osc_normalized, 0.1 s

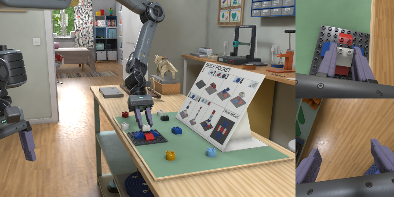R 532 -311 933, 7 10 -99, 22 -97 -8, 94. L 380 255 863, 64 -32 -70, -45 -89 0, 30. Base. Camera 1183 -525 1235, -69 68 -23, 70 71 0

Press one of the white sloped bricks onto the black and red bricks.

[0.000, 0.000, 0.000, 0.000, 0.000, 0.000, -1.00, -0.009, 0.000, -0.021, 0.000, 0.000, 0.000, 1.00, 0.000, 0.000, 0.000]
